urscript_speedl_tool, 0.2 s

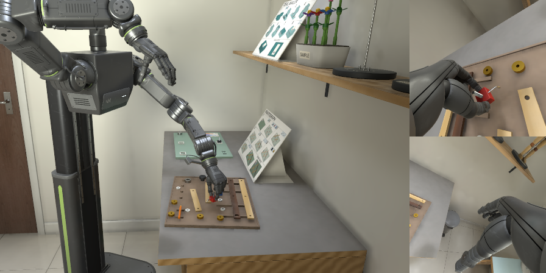R -133 127 920, 0 100 0, 95 0 -30, 81, tips 13 -10 103, 18 89 104, 3 90 105, -11 90 102, -24 88 86. L 53 593 1115, 1 100 0, -56 0 83, 10, tips 13 -22 104, 13 -54 105, 5 -37 56, -8 -34 50, -18 -34 46. Base. Camera 657, 1 30 95, 100 -3 0

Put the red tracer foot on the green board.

speedl(in_tool([0.000, 0.000, 0.000, 0.00, 0.00, 0.00]), a=5) # right
rq_move(0) # right
set_thumb([0.000, 0.000, 0.000]) # right
set_index([0.000, 0.000, 0.000]) # right
set_middle([0.000, 0.000, 0.000]) # right
set_ring([0.000, 0.000, 0.000]) # right
set_little([0.000, 0.000, 0.000]) # right
speedl(in_tool([0.000, 0.000, 0.000, 0.00, 0.00, 0.00]), a=5) # left
rq_move(255) # left
set_thumb([0.000, 0.000, 0.000]) # left
set_index([0.000, 0.000, 0.000]) # left
set_middle([0.000, 0.000, -0.008]) # left
set_ring([0.000, 0.000, -0.011]) # left
set_little([-0.001, -0.005, -0.010]) # left
set_base([0.000, 0.000, 0.00])
